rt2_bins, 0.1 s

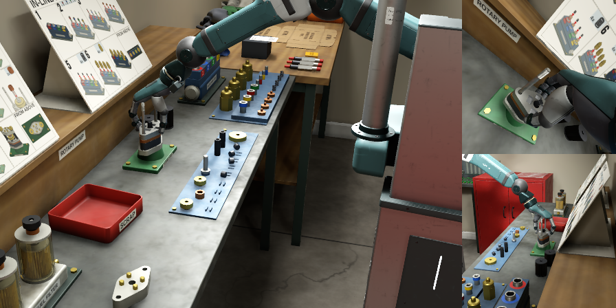R 41 742 893, 1 -1 -100, -2 100 -1, 48, tips 16 14 124, 21 77 125, 4 77 125. Base. Camera -1208 103 1472, 86 28 -42, 33 -94 3

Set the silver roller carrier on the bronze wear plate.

0 128 128 128 128 128 128 161 128 121 129 129 133 129 128 130 129 128 128 128
